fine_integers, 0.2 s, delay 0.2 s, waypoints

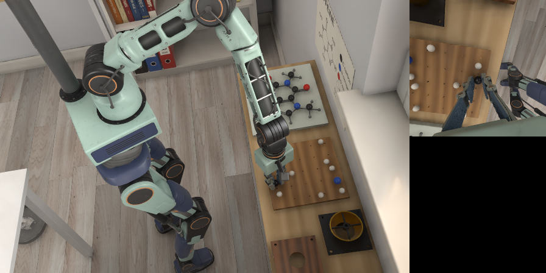R 344 -328 38, 0 0 -100, -100 -6 0, 21. Base. Camera 30 -906 1260, 13 57 -81, 88 -44 -16
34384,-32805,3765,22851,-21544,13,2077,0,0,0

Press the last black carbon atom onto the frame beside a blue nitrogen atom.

35008,-31420,6837,22757,-21691,66,23,37,56,0
